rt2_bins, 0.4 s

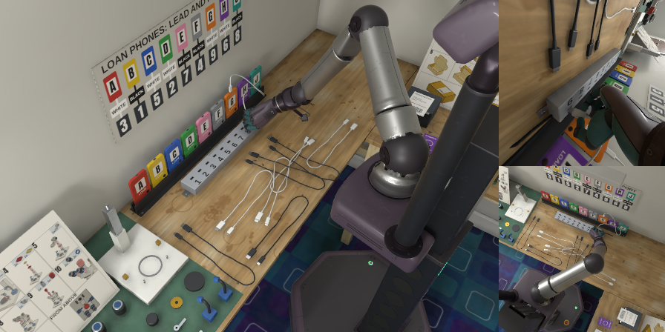R 641 -34 63, 90 0 -44, -16 94 -32, 4, tips 18 33 107, 19 59 108, 7 45 65, -10 42 57, -21 41 52. Base. Camera -175 811 1168, 45 -47 -76, -72 -69 0

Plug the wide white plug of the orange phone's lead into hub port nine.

0 128 129 127 130 129 128 255 128 128 128 128 128 128 128 128 128 128 128 128 128 128 128 128 128 128
